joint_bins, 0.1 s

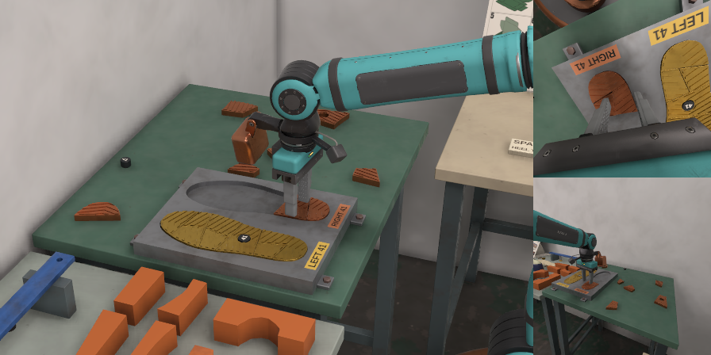R joints -11 -14 119 0 75 12, 492 84 53, 0 0 -100, 1 100 0, 42. Camera -86 1304 930, 40 -76 -52, -89 -46 -1

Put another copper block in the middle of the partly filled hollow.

135 129 126 128 129 131 97
